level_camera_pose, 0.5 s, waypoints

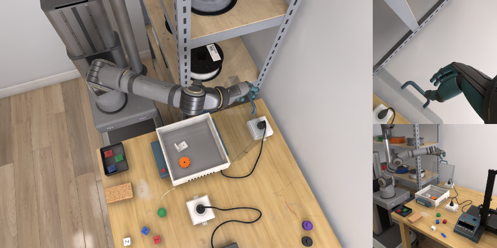R 185 694 413, 49 85 18, 81 -53 27, 21, tips 12 22 105, 18 56 105, 3 57 105. Camera 1821, -1 91 41, 100 1 0
R546673353549585518581447527021t500500500i500500500m500500500

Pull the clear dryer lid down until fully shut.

R552684356549585518581447527014t500505500i500496500m500496500
